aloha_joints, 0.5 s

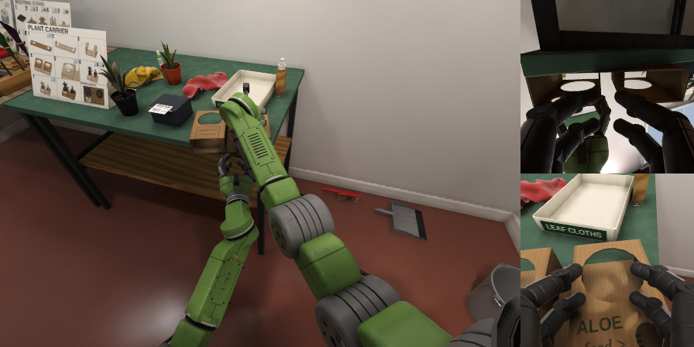R joints -18 40 41 29 -7 -72 140, 832 -51 950, 81 -14 -57, -17 -98 0, 50, tips 18 -33 146, 18 33 146, -18 33 147, -18 -33 147. L joints -29 -1 23 86 -52 -40 -25, 678 10 891, 100 2 1, -2 100 4, 14, tips 19 15 146, 18 -16 146, -18 -16 147, -18 15 146. Torso joints 555. Base. Head -6 45. Camera 111 -9 1404, 70 -8 -71, -11 -99 0
[-0.504, -0.011, 0.400, 1.496, -0.905, -0.693, -0.430, 0.11, 0.019, 0.015, 0.146, 0.018, -0.016, 0.146, -0.018, -0.016, 0.147, -0.018, 0.015, 0.146, -0.323, 0.693, 0.723, 0.509, -0.120, -1.255, 2.452, 0.40, 0.018, -0.033, 0.146, 0.018, 0.033, 0.146, -0.018, 0.033, 0.147, -0.018, -0.033, 0.147, 0.555, 0.000, 0.000, 0.000, -0.111, 0.792]

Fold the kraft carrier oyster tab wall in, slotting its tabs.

[-0.421, -0.066, 0.473, 1.576, -0.642, -0.721, -0.295, 0.23, 0.019, 0.022, 0.146, 0.018, -0.022, 0.146, -0.018, -0.022, 0.147, -0.018, 0.023, 0.146, -0.327, 0.696, 0.800, 0.518, -0.060, -1.362, 2.449, 0.39, 0.018, -0.033, 0.146, 0.018, 0.032, 0.146, -0.018, 0.032, 0.146, -0.018, -0.033, 0.146, 0.554, 0.000, 0.000, 0.000, -0.111, 0.792]
